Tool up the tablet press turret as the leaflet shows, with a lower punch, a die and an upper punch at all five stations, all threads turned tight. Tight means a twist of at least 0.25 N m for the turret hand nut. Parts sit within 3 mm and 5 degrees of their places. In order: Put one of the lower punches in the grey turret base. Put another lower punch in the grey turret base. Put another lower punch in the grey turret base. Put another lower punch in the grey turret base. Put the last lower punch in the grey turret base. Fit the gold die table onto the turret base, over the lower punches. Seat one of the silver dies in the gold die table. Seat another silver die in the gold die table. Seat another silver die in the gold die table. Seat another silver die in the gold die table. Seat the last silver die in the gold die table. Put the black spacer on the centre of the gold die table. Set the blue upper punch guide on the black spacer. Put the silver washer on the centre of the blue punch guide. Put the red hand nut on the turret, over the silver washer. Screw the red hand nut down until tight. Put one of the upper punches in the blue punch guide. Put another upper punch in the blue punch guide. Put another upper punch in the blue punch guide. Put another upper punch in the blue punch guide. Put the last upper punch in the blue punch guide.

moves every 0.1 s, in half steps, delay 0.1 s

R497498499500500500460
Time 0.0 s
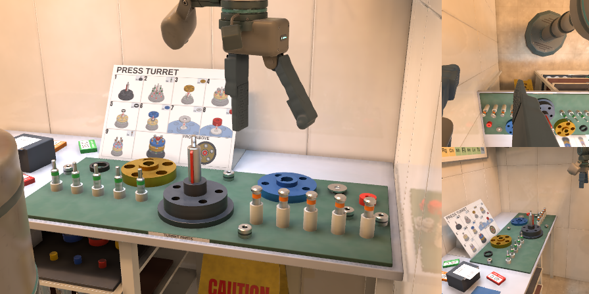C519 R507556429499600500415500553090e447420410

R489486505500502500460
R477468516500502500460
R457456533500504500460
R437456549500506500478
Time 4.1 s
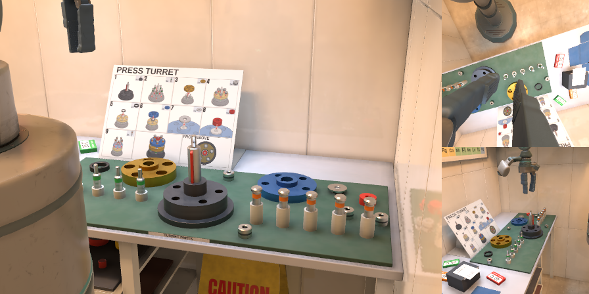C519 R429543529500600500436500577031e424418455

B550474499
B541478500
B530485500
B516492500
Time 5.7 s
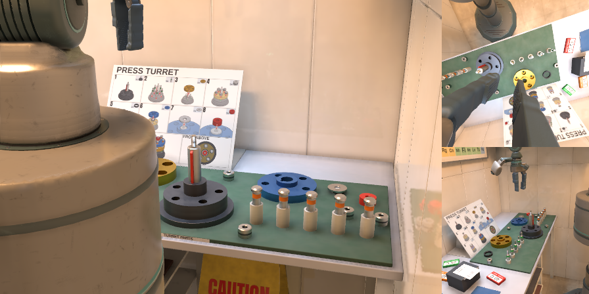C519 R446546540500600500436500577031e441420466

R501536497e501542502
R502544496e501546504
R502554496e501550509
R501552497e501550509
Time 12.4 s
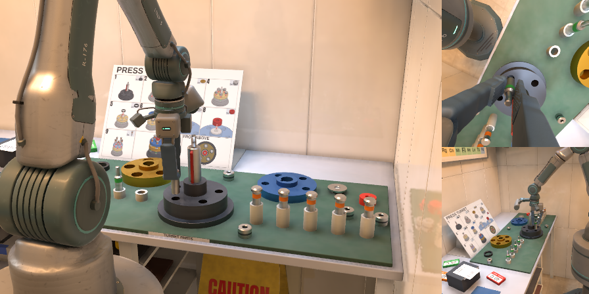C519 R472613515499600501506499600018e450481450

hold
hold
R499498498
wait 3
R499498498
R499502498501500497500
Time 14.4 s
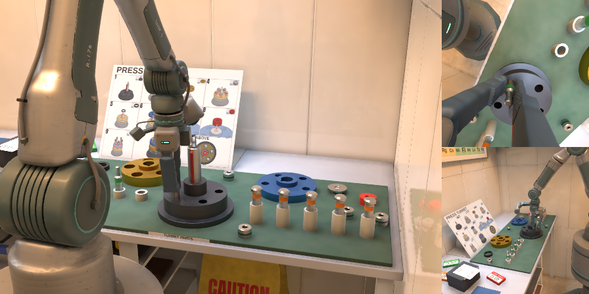C519 R472620515501600502506498600018e451483455

R499510498
R501510497
R501508497
R499508498
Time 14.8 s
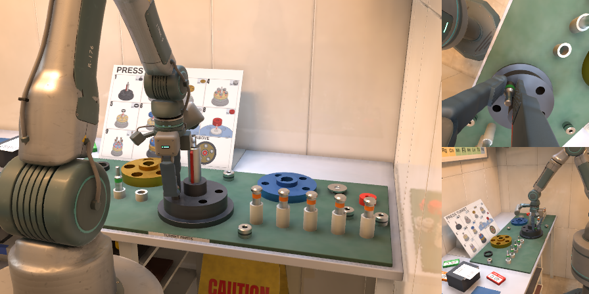C519 R472622515501600502506498600018e451484457

R499508498
R499506498
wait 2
R499500498500500500513
R500498500
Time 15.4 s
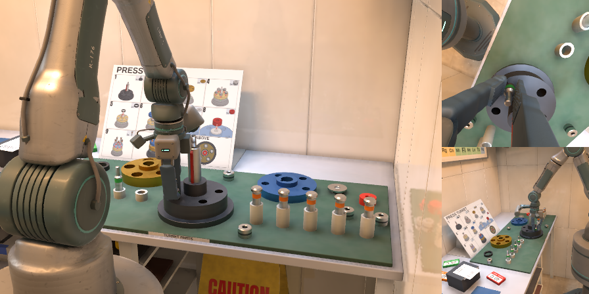C519 R472624515501600502506498600018e452485458

R500496500
R500494500
R500482500
R500456500
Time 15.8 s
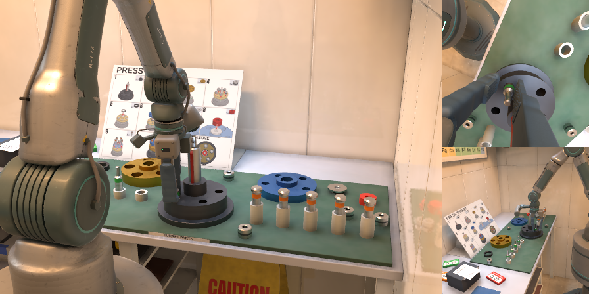C519 R472623516501600501506498600031e451484457

R497428499500498500500
R496404501500494500500
R484400508500486500500
R464410522500472500500
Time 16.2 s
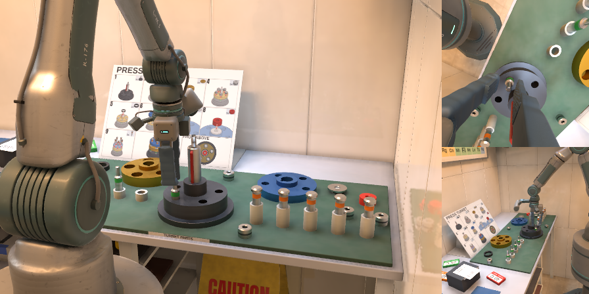C519 R471608516501600502504498600031e447480446

R442432536498462501500
R427454549498460501500
R419474555498460501500
R414488555498458501500
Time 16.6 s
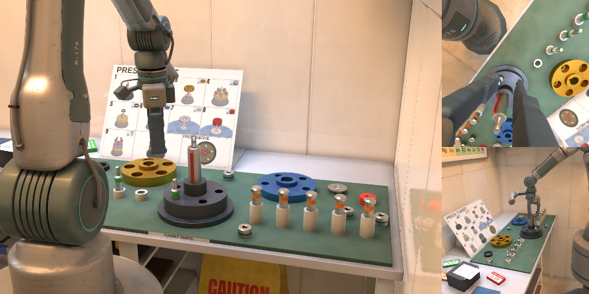C519 R460596524501600501479499598031e443480446

R412500556499458503500
R414512555499460503500
R419526552501460502500
R429542548501460502500
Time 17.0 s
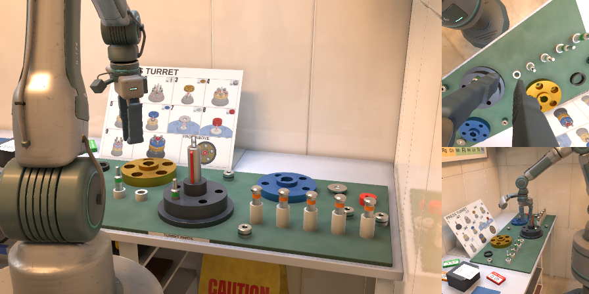C519 R443597536501600500452500588031e439483456

R445554537501464502500
R464560522499470503500
R481554511501476502500
R492542503501482502500
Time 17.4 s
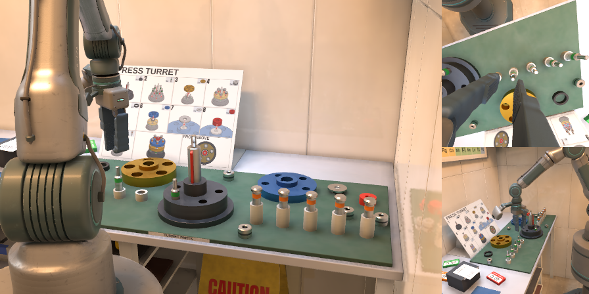C519 R433608543500600499432501574031e436488466

R497528499501488502500
hold
hold
hold
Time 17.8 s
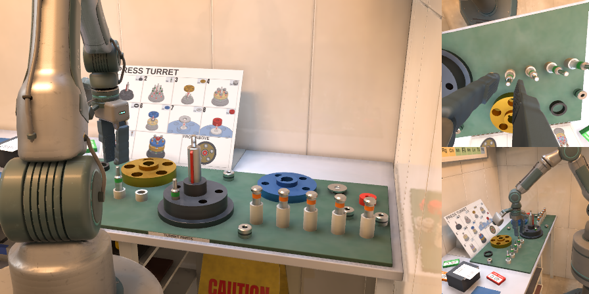C519 R432613543500600500427500568031e436489468

hold
hold
R501508497
R502532496
R502550496
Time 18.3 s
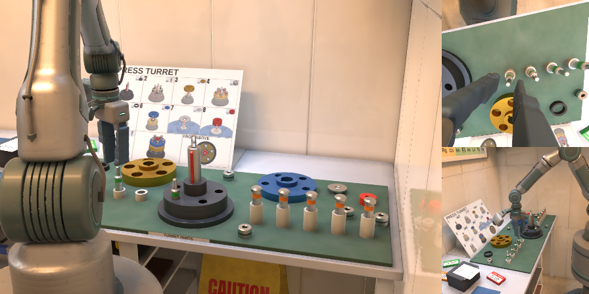C519 R432615543500600500427500569031e436490470

R502556496
R501548497
R502536499
R501522497502500499493
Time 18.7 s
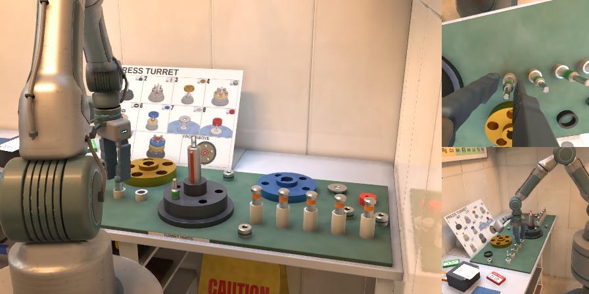C519 R432626543500600500427500569031e435494476

R504508495
R504500492500500500479
hold
hold
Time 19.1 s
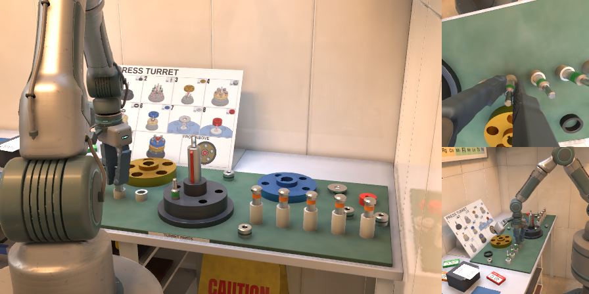C519 R433627542500600500427500569018e435494476

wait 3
R501486497
R501462497
R509436499
R529420500502502499500
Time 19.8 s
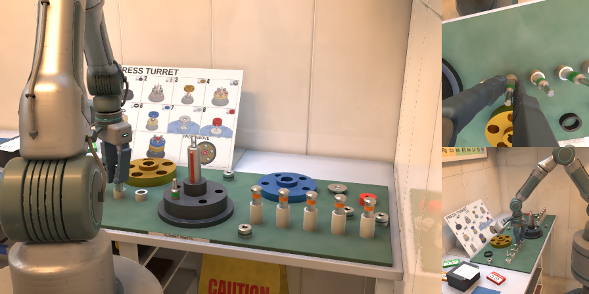C519 R433623542500600500427500569018e436491472

R556424501
R583444502500502500500
R602466504
R612482505500502500500
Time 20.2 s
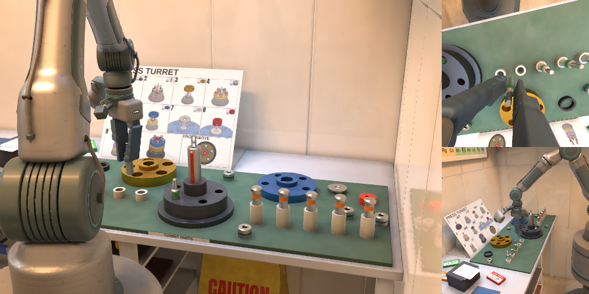C519 R445610543500600500428499570018e442488467

R612488505
R612494502
R611496500499502498500
R612498495
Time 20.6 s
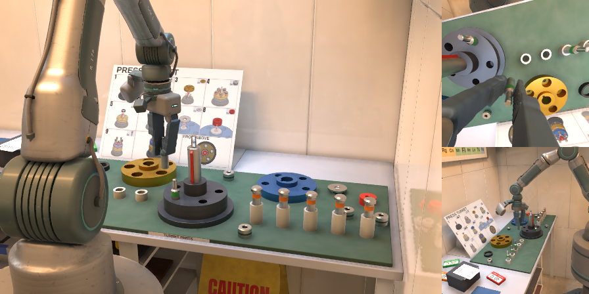C519 R468609544499600501429499570018e451489468

R609498483501502497500
R602496465502502499500
R584496446
R556498429
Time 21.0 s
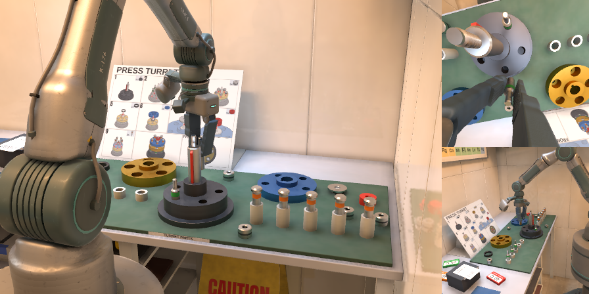C519 R489609540499600501430498571018e459490465

R529502425
R514506431499502498500
R509512448
R504516466
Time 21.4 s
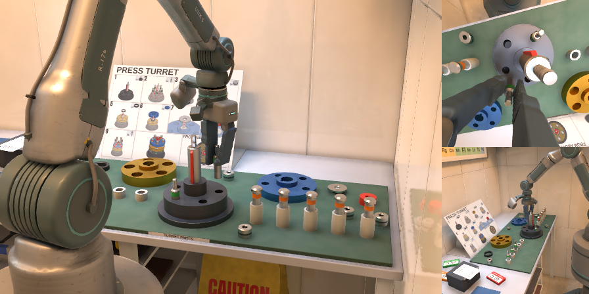C519 R495610526499600501430498572018e460486458

R502514482
hold
hold
hold
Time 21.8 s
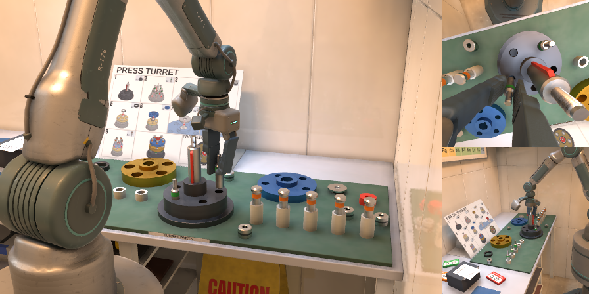C519 R496613522499600500430499572018e460486458

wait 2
R499500498
R497504499502500499500
R496508501
R496508501503500501500
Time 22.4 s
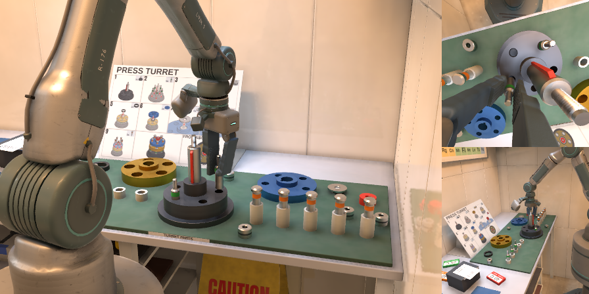C519 R495614523499600501430499572018e460487459

R499508498
R501508497
R499510498
R499510498
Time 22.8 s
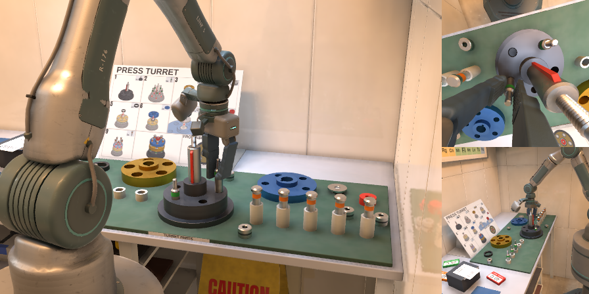C519 R495616523499600502430498572018e461487460

R499510498
R499510498
R499510498
R499508498
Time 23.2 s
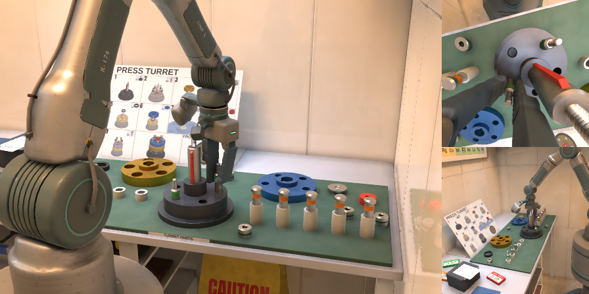C519 R495619523499600502430498572018e462488461

R499508498
R499508498
R499510498
R499510498
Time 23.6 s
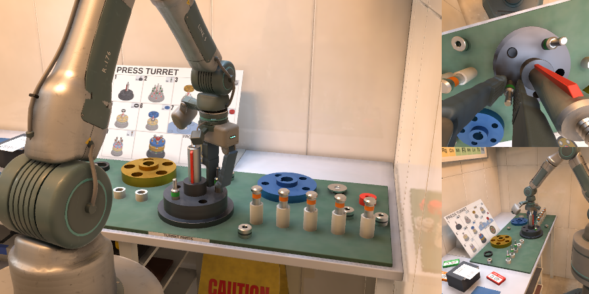C519 R495621523499600502430498572018e463489462

R499510498
R499508498
R499506498
hold
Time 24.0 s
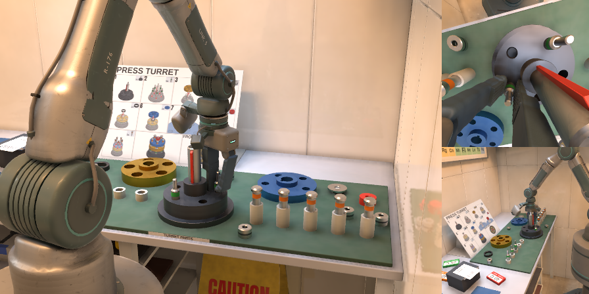C519 R495624523499600502430498572018e463490464

hold
hold
R500496500500500500513
R498494501
hold
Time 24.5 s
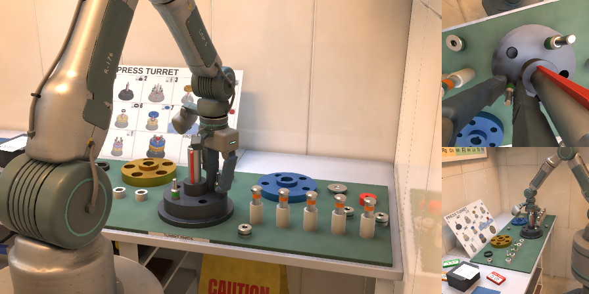C519 R495623523499600502431498572030e463490464

R496492501
R497480499
R497454499
R497426499
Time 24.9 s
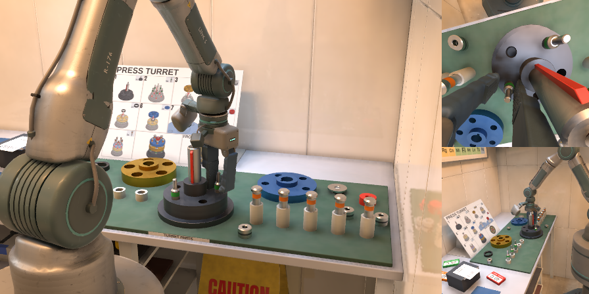C519 R495620523499600502430498572031e462488462

R496404501500498500500
R493404519500494500500
R491418552500490500500
R479446579497488499500
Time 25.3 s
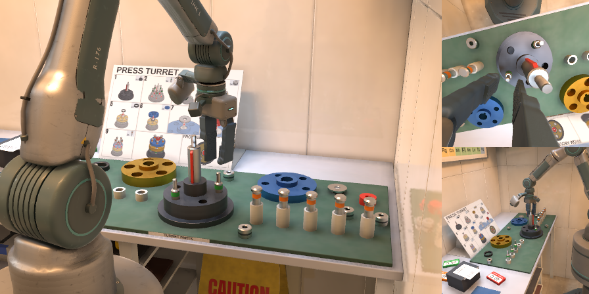C519 R494602528499600502428498569031e457485455

R457474591497488499500
R431494577500486500500
R407500552500486500500
R392498529500486500500
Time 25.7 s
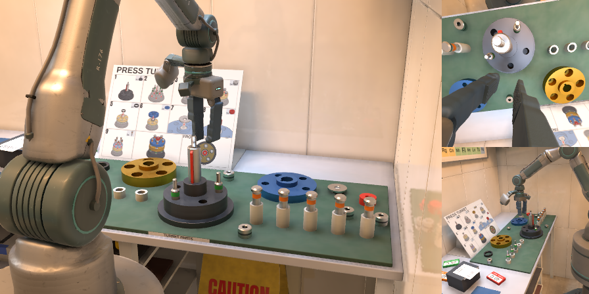C519 R482599543500600501422499562031e454488464

R385498515501486502500
R384500506501486502500
R385498500501486502500
R385500497501486502500
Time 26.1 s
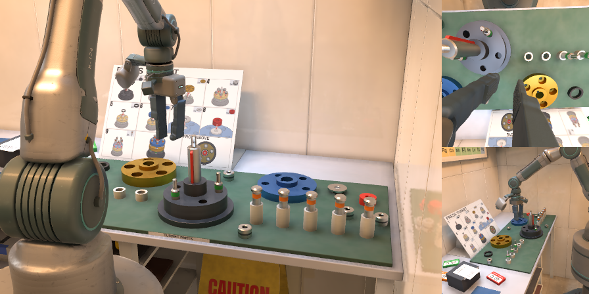C519 R458599546500600500416500554031e445487464

R385500497501486502500
R385506497500488500500
R387512496498488501500
R394520496499488503500
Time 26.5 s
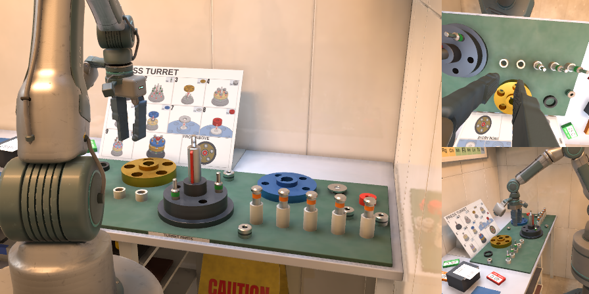C519 R435600546501600500412501547031e437487464

R407526497499488503500
R424534498501488502500
R446542498501490502500
R467540498501494502500
